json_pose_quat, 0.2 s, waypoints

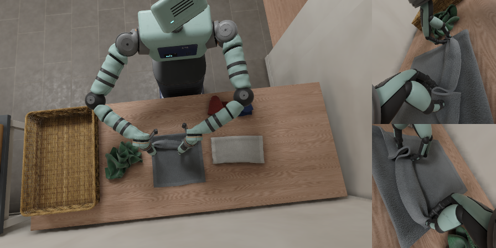R 541 -200 32, -36 -12 -93, 88 28 -38, 3, tips 12 32 104, 16 47 104, 4 48 105. L 561 -22 34, -10 11 -99, -66 73 14, 24, tips 12 -21 104, 18 -58 105, 4 -58 105. Base. Camera 659 -4 1186, -20 1 -98, 10 99 -1
{"right": {"position": [0.541, -0.200, 0.032], "rotation": [0.111, -0.577, -0.794, 0.156], "gripper": 0.003, "thumb": [0.012, 0.032, 0.104], "index": [0.016, 0.047, 0.104], "middle": [0.004, 0.048, 0.105]}, "left": {"position": [0.561, -0.022, 0.034], "rotation": [0.025, 0.359, -0.931, -0.068], "gripper": 0.024, "thumb": [0.012, -0.021, 0.104], "index": [0.018, -0.058, 0.105], "middle": [0.004, -0.058, 0.105]}, "base": [0.000, 0.000, 0.000]}

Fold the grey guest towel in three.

{"right": {"gripper": 0.000, "thumb": [0.015, 0.050, 0.096], "index": [0.016, 0.036, 0.100], "middle": [0.004, 0.043, 0.102]}, "left": {"position": [0.563, -0.024, 0.040], "rotation": [0.012, 0.368, -0.929, -0.034], "gripper": 0.032, "thumb": [0.012, -0.017, 0.104], "index": [0.018, -0.062, 0.105], "middle": [0.004, -0.061, 0.105]}, "base": [0.000, 0.000, -0.001]}
